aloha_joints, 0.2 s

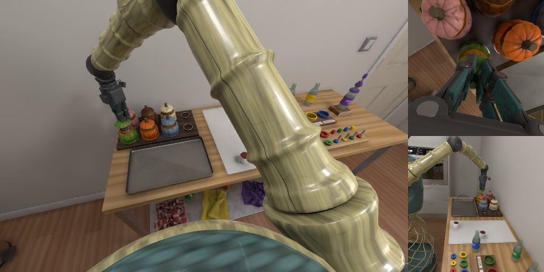R joints 129 -12 33 74 -21 -58 89, 806 184 160, 0 1 -100, -73 -68 0, 12. Torso joints 649. Base. Head -16 45. Camera 128 -23 620, 67 -20 -71, -28 -96 0
[2.256, -0.205, 0.583, 1.294, -0.374, -1.018, 1.559, 0.11, 0.649, 0.000, 0.000, 0.000, -0.285, 0.791]

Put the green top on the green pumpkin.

[2.241, -0.208, 0.580, 1.295, -0.382, -1.005, 1.563, 0.10, 0.649, 0.000, 0.000, 0.000, -0.285, 0.791]
